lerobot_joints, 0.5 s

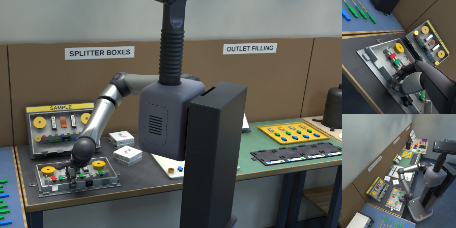R joints 84 17 58 110 46 90 -37, 412 -10 36, 1 1 -100, 80 -60 0, 8, tips 13 29 105, 21 49 105, 5 49 105, -8 36 47. Torso joints 835. Base. Camera -486 1126 857, 40 -85 -36, -89 -44 6
{"j1.pos": 83.5, "j2.pos": 16.5, "j3.pos": 57.9, "j4.pos": 109.7, "j5.pos": 45.7, "j6.pos": 89.6, "j7.pos": -36.5, "grip.pos": 9, "thumb_x.pos": 12.9, "thumb_y.pos": 28.8, "thumb_z.pos": 104.7, "index_x.pos": 20.5, "index_y.pos": 49.2, "index_z.pos": 105.3, "middle_x.pos": 4.9, "middle_y.pos": 48.7, "middle_z.pos": 105.0, "ring_x.pos": -8.4, "ring_y.pos": 35.8, "ring_z.pos": 46.6, "t1.pos": 835.2, "forward.pos": 0.0, "left.pos": 0.0, "turn_left.pos": 0.0}

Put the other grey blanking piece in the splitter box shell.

{"j1.pos": 83.4, "j2.pos": 16.4, "j3.pos": 57.7, "j4.pos": 109.6, "j5.pos": 45.5, "j6.pos": 89.4, "j7.pos": -36.4, "grip.pos": 24, "thumb_x.pos": 13.0, "thumb_y.pos": 23.3, "thumb_z.pos": 104.7, "index_x.pos": 20.5, "index_y.pos": 54.3, "index_z.pos": 105.4, "middle_x.pos": 4.9, "middle_y.pos": 53.9, "middle_z.pos": 105.1, "ring_x.pos": -8.4, "ring_y.pos": 34.3, "ring_z.pos": 51.1, "t1.pos": 835.1, "forward.pos": 0.0, "left.pos": 0.1, "turn_left.pos": 0.0}
